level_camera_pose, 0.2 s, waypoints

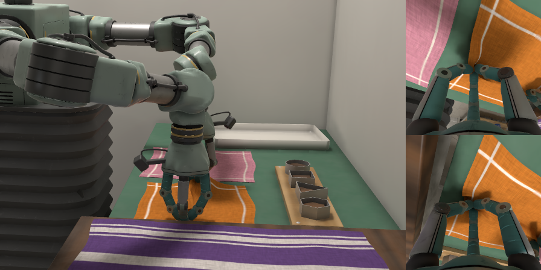R -22 418 1040, -1 100 -1, 6 1 100, 2, tips 0 -9 143, 8 3 142, -8 5 142. L -7 400 1231, 2 100 -1, 84 -2 -54, 3, tips 0 11 144, 8 -4 143, -8 -3 143. Base. Camera 433, 1 24 97, 100 -3 0
R495605510499600499506501600002t500500500i500500500m500500500 L498600558502600499584498446003t500500500i500500500m500500500 B500500500

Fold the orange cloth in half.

R494604510500600500506500600000t500507497i492497496m509494495 L498600558502600500584498446000t500492496i489506494m510504494
